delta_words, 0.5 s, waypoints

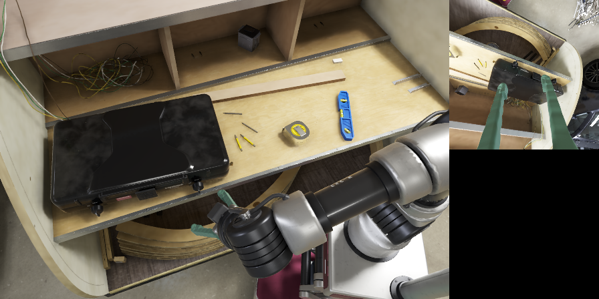R -34 654 239, -31 83 46, -61 20 -77, 78. Camera 951, 0 85 52, 100 1 0

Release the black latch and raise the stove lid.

R left 120 down 141 away 40 tipaway 18 cw 19 tipleft 20
